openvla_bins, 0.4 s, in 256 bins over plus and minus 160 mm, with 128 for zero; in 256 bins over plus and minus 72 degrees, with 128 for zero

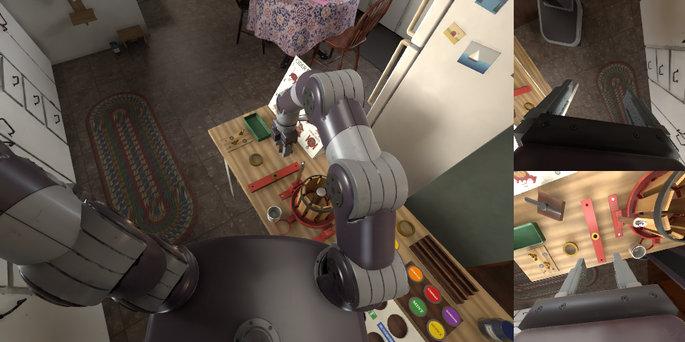R 96 -87 865, 0 51 86, 42 78 -46, 49. L -438 125 614, 0 50 86, -100 0 0, 94. Base. Camera 965, 0 -50 -87

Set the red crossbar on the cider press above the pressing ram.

122 151 183 128 126 125 132 128 128 128 128 128 128 255 128 128 128
